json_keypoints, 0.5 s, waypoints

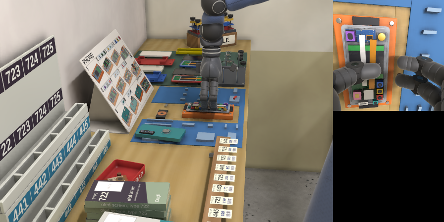R 742 -301 34, -8 11 -99, -54 83 14, 22, tips 0 -23 159, 15 22 160, -15 21 160. Camera -144 774 657, 65 -64 -41, -71 -70 -4
{"arm": {"points": [752.1, -314.7, 152.6, 753.7, -318.3, 30.9, 731.0, -283.8, 36.7], "thumb": [0.0, -22.8, 158.7], "index": [15.2, 21.6, 160.2], "middle": [-15.2, 21.3, 160.4]}}

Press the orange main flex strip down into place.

{"arm": {"points": [751.9, -315.8, 149.8, 753.7, -319.4, 28.1, 730.9, -284.7, 33.9], "thumb": [0.0, -23.0, 158.7], "index": [15.2, 21.8, 160.1], "middle": [-15.2, 21.5, 160.3]}}
